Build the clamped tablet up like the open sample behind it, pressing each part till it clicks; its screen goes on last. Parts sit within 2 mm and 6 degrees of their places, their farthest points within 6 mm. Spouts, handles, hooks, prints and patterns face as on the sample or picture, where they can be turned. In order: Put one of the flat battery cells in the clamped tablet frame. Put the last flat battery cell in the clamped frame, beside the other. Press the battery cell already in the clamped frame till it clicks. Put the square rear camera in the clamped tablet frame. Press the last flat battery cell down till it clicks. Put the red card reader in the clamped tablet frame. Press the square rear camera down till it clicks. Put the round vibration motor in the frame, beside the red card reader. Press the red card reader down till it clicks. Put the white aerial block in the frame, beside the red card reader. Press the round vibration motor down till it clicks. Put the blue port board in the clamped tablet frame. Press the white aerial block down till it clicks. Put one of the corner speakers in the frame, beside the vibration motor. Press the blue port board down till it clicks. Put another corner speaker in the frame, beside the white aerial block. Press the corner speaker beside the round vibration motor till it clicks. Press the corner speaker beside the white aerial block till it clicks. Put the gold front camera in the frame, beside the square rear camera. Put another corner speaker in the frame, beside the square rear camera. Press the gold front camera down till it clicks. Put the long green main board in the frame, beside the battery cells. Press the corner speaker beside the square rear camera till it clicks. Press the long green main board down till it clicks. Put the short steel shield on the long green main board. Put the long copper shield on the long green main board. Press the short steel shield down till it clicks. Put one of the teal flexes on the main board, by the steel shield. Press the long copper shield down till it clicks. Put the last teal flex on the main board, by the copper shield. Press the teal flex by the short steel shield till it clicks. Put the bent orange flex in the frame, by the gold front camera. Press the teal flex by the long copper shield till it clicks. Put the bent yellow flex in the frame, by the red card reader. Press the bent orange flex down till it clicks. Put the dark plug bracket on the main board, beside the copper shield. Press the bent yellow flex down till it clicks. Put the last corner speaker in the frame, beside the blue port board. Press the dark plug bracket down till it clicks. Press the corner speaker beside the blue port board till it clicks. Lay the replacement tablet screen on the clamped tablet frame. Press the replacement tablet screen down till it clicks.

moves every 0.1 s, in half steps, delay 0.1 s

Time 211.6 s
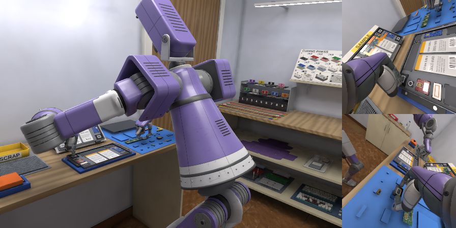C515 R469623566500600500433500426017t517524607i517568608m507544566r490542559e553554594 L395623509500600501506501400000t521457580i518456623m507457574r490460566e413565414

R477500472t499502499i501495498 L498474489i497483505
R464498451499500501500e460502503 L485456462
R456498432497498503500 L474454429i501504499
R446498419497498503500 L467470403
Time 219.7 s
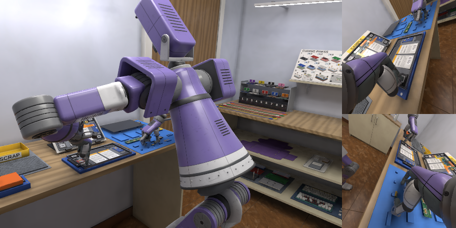C515 R478630560500600499419500442029t516516607i516577608m507544574r490540566e562554593 L417623489501600501506501400000t521456580i517452624m507457574r490460566e421548395

R486500491 L500514500
R482500489 L500520497
R479500489e476500506 L500524494
R479500489 L500528494i499496501
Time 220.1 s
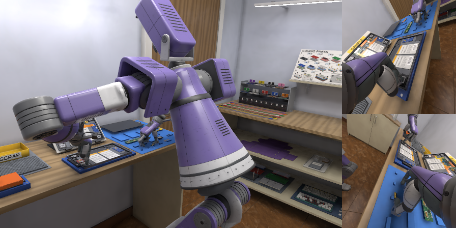C515 R475631559500600500418500442029t516516607i516577608m507544574r490540566e560555593 L416623490500600502505502400000t521456580i518455623m507457574r490460566e420548396

R479500489 L502530493i499495502
R481500488 L502530490
R479498489 L501530489i499492503
R479498489
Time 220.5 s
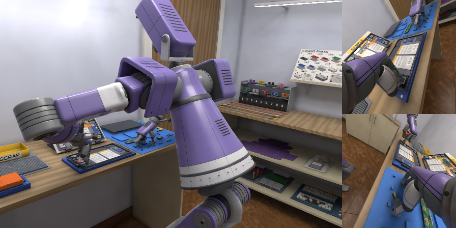C515 R472631556500600500418500442029t516516607i516577608m507544574r490540566e555555594 L416623490500600503505503400000t521456580i518458622m507457574r490460566e420549396

R482500492 Li498490503
R486500494
R492500497 Li498489504
Li498488504
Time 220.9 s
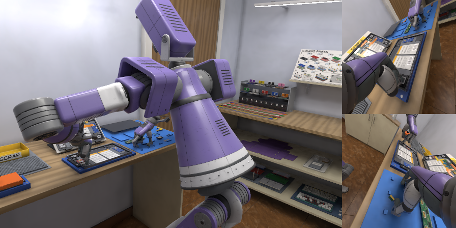C515 R469631555500600500418500442029t516516607i516577608m507544574r490540566e552557594 L416624490500600503505503400000t521456580i518457622m507457574r490460566e420549396

hold
hold
Li498490503
Li498490503
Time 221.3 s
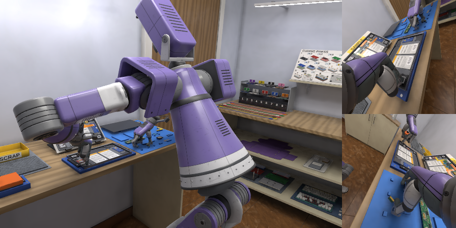C515 R468631554499600500418500442029t516516607i516577608m507544574r490540566e552557594 L416624490500600502505502400000t521457580i518457623m507457574r490460566e420549396

R496500501 Li498489503
Li498488503
R496500501
Li498487504
Li498486504
hold
R499494501 L500516492i497484504
R503484503 L500492492i497481505
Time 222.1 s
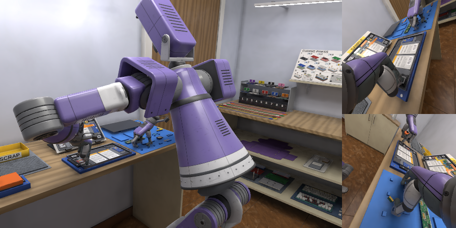C515 R468630554499600500418500442029t516516607i516577608m507544574r490540566e551557594 L416623490500600502505502400000t521457580i518457623m507457574r490460566e420549396

R515472508 L484470491i497484504
R530466513 L454452485
R539472516 L429454472i501505499
R536480513 L411468467i501508498
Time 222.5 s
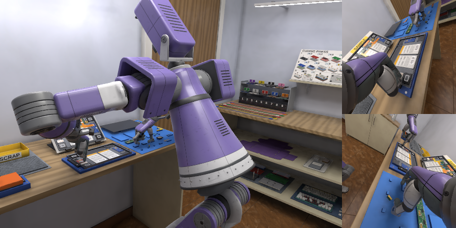C515 R471626556499600500418500443029t516516607i516577608m507544574r490540566e556554594 L412618488501600501506501400000t521456580i515440628m507457574r490460566e421544394

R521488508 L408484467i501508498
R508496503 L410488468i501506498
R501500501 L422488473i501504499
L443492478
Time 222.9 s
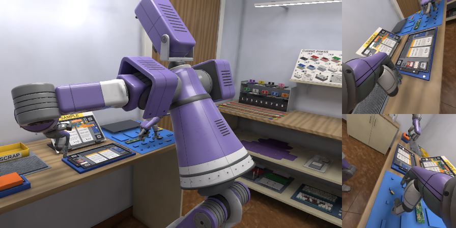C515 R476622558499600500418499443029t516516607i516577608m507544574r490540566e562551593 L394613481501600501506501400000t521456580i517449625m507457574r490460566e421539393

L467496487i500502500
hold
hold
hold
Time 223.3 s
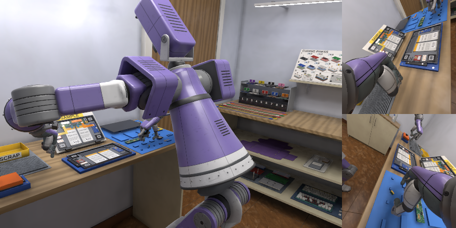C515 R476622558500600500418500442029t516516607i516577608m507544574r490540566e562551593 L386612478501600501506501400000t521456580i517452625m507457574r490460566e421540394

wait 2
R501500499
hold
R501502499
hold
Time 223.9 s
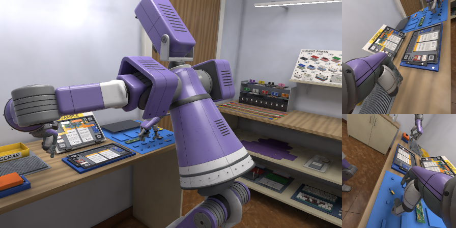C515 R476622558500600500418500443029t516516607i516577608m507544574r490540566e562551593 L386612478501600501506501400000t521456580i517453624m507457574r490460566e421540394

hold
R508504500500512500500
R516510499501526499500
R519514497500532500500
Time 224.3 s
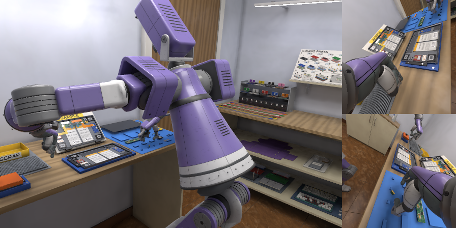C515 R477623558500600500417500445029t516516607i516577608m507544574r490540566e563551593 L386612478501600501506501400000t521456580i517453624m507457574r490460566e421540394

R519514497500534500500
R517516498500534500500
R513518499500530500500
R507522499500518500500
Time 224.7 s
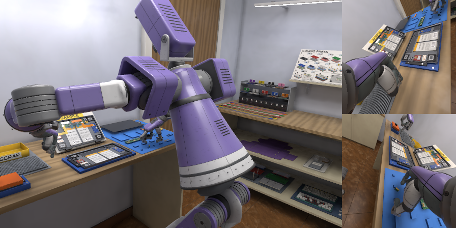C515 R480626557500600500406500466029t516516607i516577608m507544574r490540566e568553591 L386612478501600501506501400000t521456580i517453624m507457574r490460566e421540394

R504522499
R506514500
R507506502
R508500503
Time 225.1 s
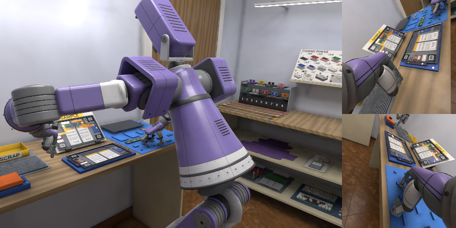C515 R482630557500600500404500474029t516516607i516577608m507544574r490540566e570555590 L386612478501600501506501400000t521456580i517453624m507457574r490460566e421540394

R508500503
R508500503
R507498502
R499482499
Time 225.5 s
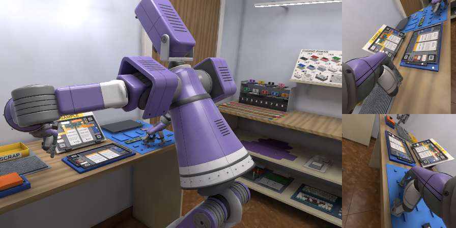C515 R483630558500600500404500473029t516516607i516577608m507544574r490540566e571554589 L386612478501600501506501400000t521456580i517453624m507457574r490460566e421540394

R488468495
R476464492
R472472490e472496511
R479484495
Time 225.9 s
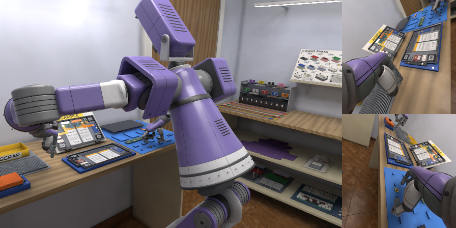C515 R482625557500600500404500474029t516516607i516577608m507544574r490540566e570553590 L386612478501600501506501400000t521456580i517453624m507457574r490460566e421540394

hold
hold
L500500500
R500498500t500504499i500497500
R500492500500492500500t501510499i501492500
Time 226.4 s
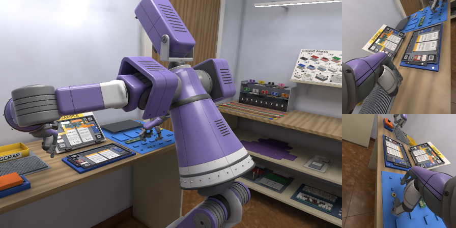C515 R479623556500600500404500473029t516516607i516577608m507544574r490540566e568553591 L386612478501600501506501400000t521456580i517453624m507457574r490460566e421540394

R500486500500482500500t501509500
R500488500500470500500t500501500i500500499m500500499r500500499
R500492500500462500500t499496500i500499500m499500500r500499500
R500496500500460500500t500501500i500495501r500500501
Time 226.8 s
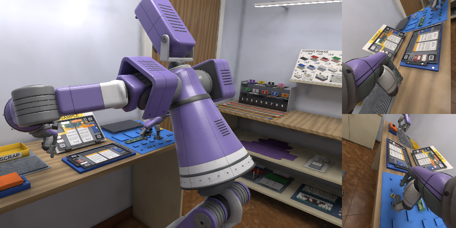C515 R479621556500600501407500462017t517525607i517570607m507544574r490540566e567551592 L386612478501600501506501400000t521456580i517453624m507457574r490460566e421540394

R500498500500460500500t500505500i500496501m500500501r500500501
R500498500500458500500t501504500i501495500
R501498499500458500500t500503500
R501500499500460500500t500502500i500498500
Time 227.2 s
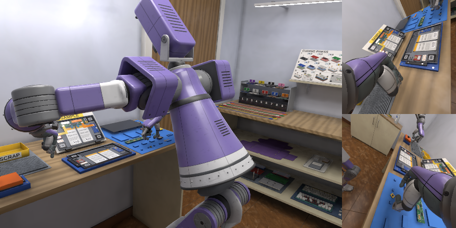C515 R479620556500600500422500437014t517526607i517567608m506543574r490540566e564550593 L386612478501600501506501400000t521456580i517453624m507457574r490460566e421540394

R499504499500460500500t500501500
R499504499499458499500t500499499i500498499m500500499r500500498
R500504500500458500500t500501500i500500499m499500500r500500499
R501504499500458500500m499500500e467502505
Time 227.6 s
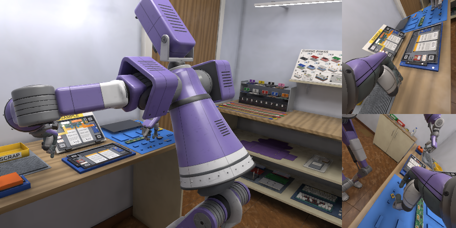C515 R479620556500600500443500418011t517528606i518565608m506544574r490540566e559551594 L386612478501600501506501400000t521456580i517453624m507457574r490460566e421540394

R501504499500460500500i500501500m500500501r500500501
R500502500500460500500
R500504500500460500500
R500504500500458500500
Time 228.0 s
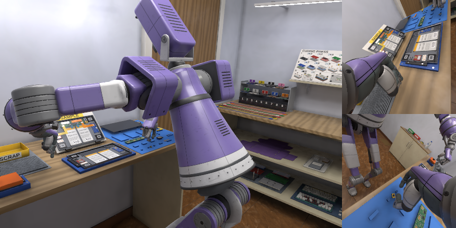C515 R479621556500600500470500405010t517529607i518565607m506543575r490540566e552552595 L386612478501600501506501400000t521456580i517453624m507457574r490460566e421540394

R500504500500458500500
R500504500500460500500
R500504500501460499500e460498501
R500504497501460499500
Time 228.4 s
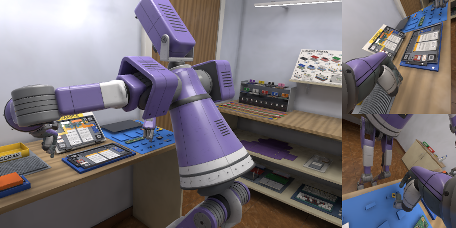C515 R479622556499600500495500400010t517529607i518565607m506543575r490540566e545554595 L386612478501600501506501400000t521456580i517453624m507457574r490460566e421540394

R499502499500462500500
R500502500500476500500
hold
hold
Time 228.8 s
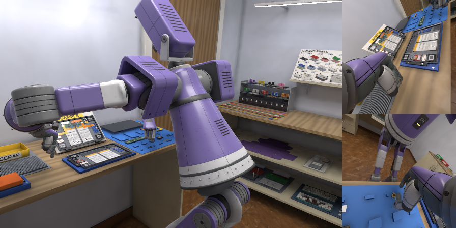C515 R479622556500600499523499403010t517529607i518565607m506543575r490540566e538554595 L386612478501600501506501400000t521456580i517453624m507457574r490460566e421540394

hold
R500510500
R500522500
R500532500
R499534499501500499500
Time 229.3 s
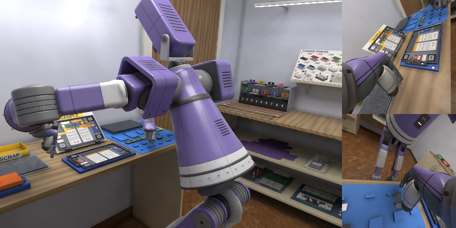C515 R479624556500600500524500403010t517529607i518565607m506543575r490540566e537555595 L386612478501600501506501400000t521456580i517453624m507457574r490460566e421540394

R500530500
R500520500
R500510500
hold
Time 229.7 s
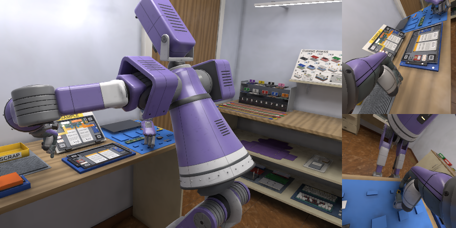C515 R479630556500600500524500403010t517529607i518565607m506543575r490540566e536558594 L386612478501600501506501400000t521456580i517453624m507457574r490460566e421540394

hold
R500500500t500505500i500496501
hold
Ri500495500
Rt501502500i501494500
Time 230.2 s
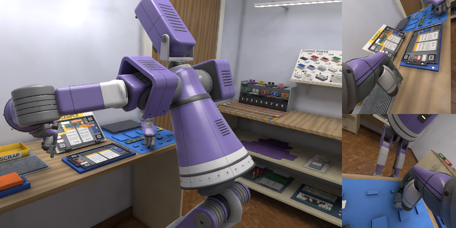C515 R479631556500600500524500403006t517532607i518563608m506543575r490540566e536558594 L386612478501600501506501400000t521456580i517453624m507457574r490460566e421540394

Ri501494500
Rt501501500i501495500
Rt500499499i500498499m500500499
Rt500501498i500498498m500500497r500500497
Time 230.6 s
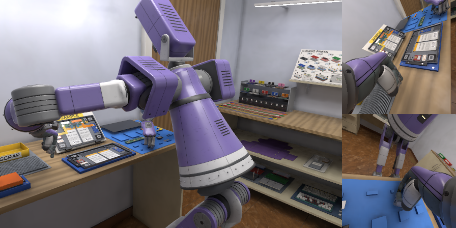C515 R479631555500600500524500403002t518533607i519558609m506543575r490540566e536558594 L386612478501600501506501400000t521456580i517453624m507457574r490460566e421540394

R500498500
R500492500t500504498i500497498m500500497r500500497
R500484500m500500497r500500497
R500478500m500500497r500500497
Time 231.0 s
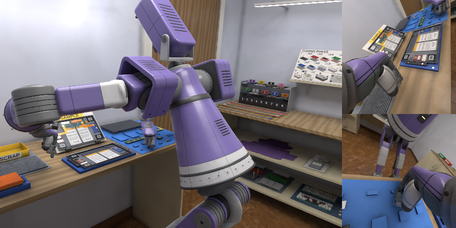C515 R479630556500600501524500403002t518533606i518558608m506544572r490540563e536558594 L386612478501600501506501400000t521456580i517453624m507457574r490460566e421540394

R500476500t500503499m500500497e501484504
R500478500m500500497r500501498e498484504
R500486500
hold
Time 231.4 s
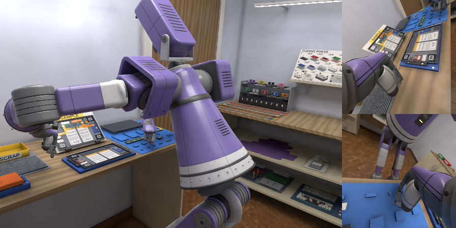C515 R479626556500600501524501403002t517533607i518558608m506544568r490541560e537555594 L386612478501600501506501400000t521456580i517453624m507457574r490460566e421540394

hold
hold
R482498495499510499500
R465496488499520499500
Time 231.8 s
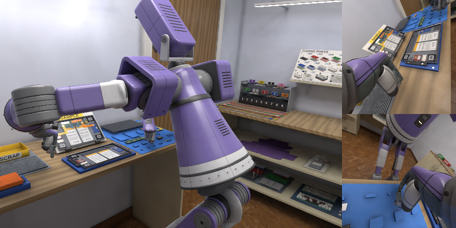C515 R479625556500600501524500403002t517533607i518558608m506544567r490541559e537555595 L386612478501600501506501400000t521456580i517453624m507457574r490460566e421540394

R450496483500528500500
R440496481500534500500
R436494479500536500500
R435494478500538500500e469500495
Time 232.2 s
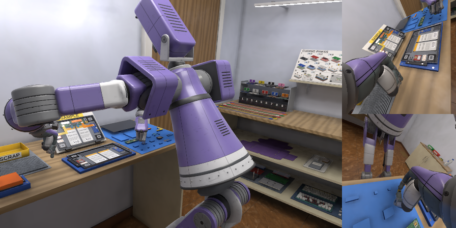C515 R468624552501600500502500400002t517533607i518558608m506544567r490541559e532556594 L386612478501600501506501400000t521456580i517453624m507457574r490460566e421540394

R435494478500538500500e469498495
R436494479500538500500e471498494
R436494479500538500500e469500493
R436496479499538501500e468498491
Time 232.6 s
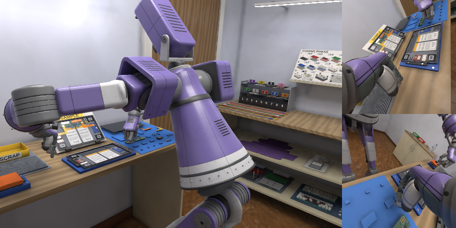C515 R457623548502600500479500402002t517533607i518558608m506544567r490541559e525556592 L386612478501600501506501400000t521456580i517453624m507457574r490460566e421540394

R435496478499538501500e467498490
R435494478501538501500
R437496478500538500500
R436498479500538500500
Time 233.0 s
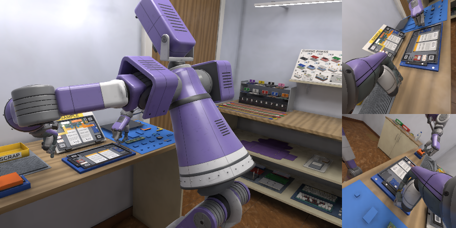C515 R442622543502600499450500413002t517533607i518558608m506544567r490541559e518556590 L386612478501600501506501400000t521456580i517453624m507457574r490460566e421540394

R436504479500534500500
R439512480501530501500
R456520483501518501500
R472524490499508501500
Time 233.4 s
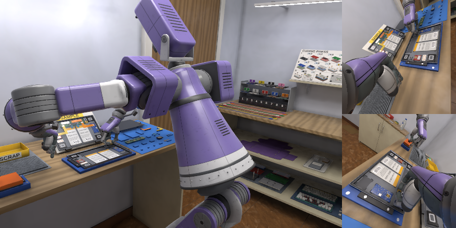C515 R429623539502600499432500427002t517533607i518558608m506544567r490541559e509556587 L386612478501600501506501400000t521456580i517453624m507457574r490460566e421540394

R488518495499502501500
R497508500
R500502500
hold
hold
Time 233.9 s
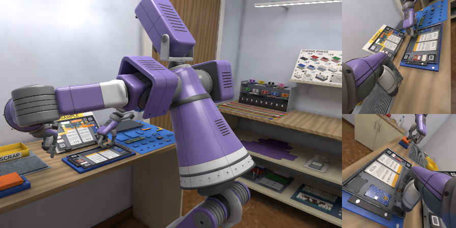C515 R426626538501600498430500428002t517533607i518558608m506544567r490541559e506558584 L386612478501600501506501400000t521456580i517453624m507457574r490460566e421540394

hold
R500502500504500499500
R501506499506500497500e489488499
R501508499506500497500
R500506500503500497500i500497499
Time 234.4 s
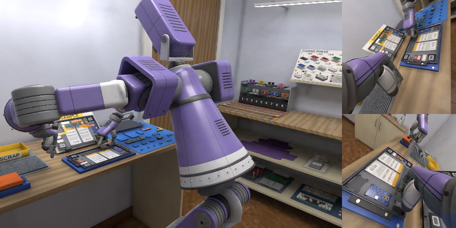C515 R426627538502600501430502428002t517533607i518558608m506544567r490541559e505557584 L386612478501600501506501400000t521456580i517453624m507457574r490460566e421540394

R500502500t500501500i500499500
Rt500499500i500501500
Rt500498500i500502500
Rt500497500i500503500
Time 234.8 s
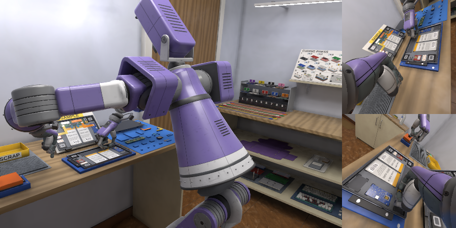C515 R426628538503600502430503428003t517533607i518558608m506544567r490541559e505557584 L386612478501600501506501400000t521456580i517453624m507457574r490460566e421540394

Ri499505500m500500503r500499503
Rt500499500m500500505r500499505
Rm500500506r500499505
hold
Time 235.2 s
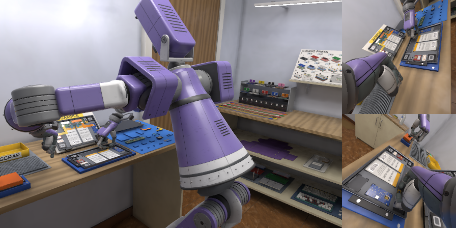C515 R427628538503600502430503428008t517530607i518563608m506543570r490540563e505557584 L386612478501600501506501400000t521456580i517453624m507457574r490460566e421540394

Rr500500502
Rm500500502
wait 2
R501482501500502500500 L511502515
R505462506500508500500t500497500i500502500 L521504532
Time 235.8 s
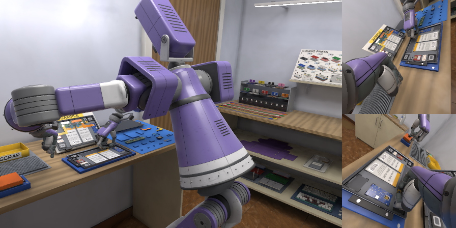C515 R427628538503600501430503428008t517530607i518564608m506543574r490540566e505557584 L386612478501600501506501400000t521456580i517453624m507457574r490460566e421540394

R522452518501520501500t499492500i499507499 L537504556
R538462530500532500500t499493500 L546506572e483548529
R550478541499538501500 L555508582499500501500e478556541
R557492546499540501500 L556506587
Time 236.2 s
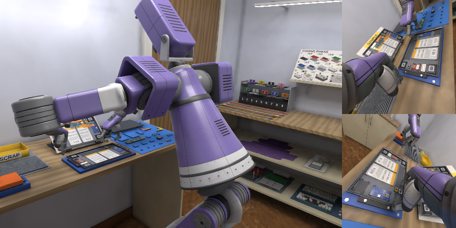C515 R432619542503600501420503441018t517523607i517570607m506543574r490540566e511551589 L394613490501600501506501400000t521456580i517453624m507457574r490460566e419547397

R560500546500540500500 L560508588
R558502547500540500500 L559508590
R558504547500540500500 L559510590
R558504547500540500500 L559508590
